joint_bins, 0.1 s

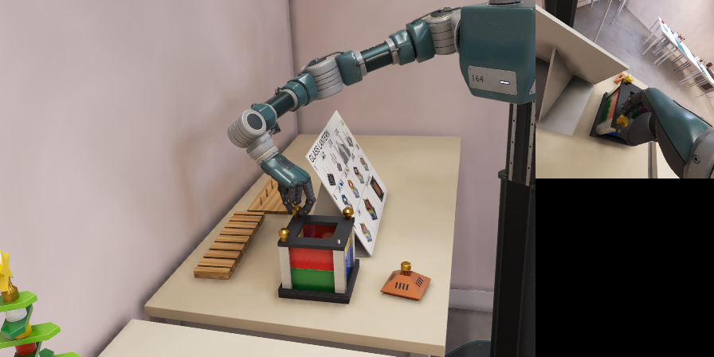R joints 71 32 -79 56 113 -88 -101, 579 -142 158, 0 0 -100, -51 86 0, 16, tips 15 33 124, 24 64 125, 6 65 124, -10 40 59, -21 40 54. Torso joints 817. Base. Camera 1222 892 714, -45 -81 -36, -85 51 -9

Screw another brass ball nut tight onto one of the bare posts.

125 136 131 142 126 144 151 2 128 128 128 128 128 128 128 128 128 128 129 127 128 129 127 128 128 128 128
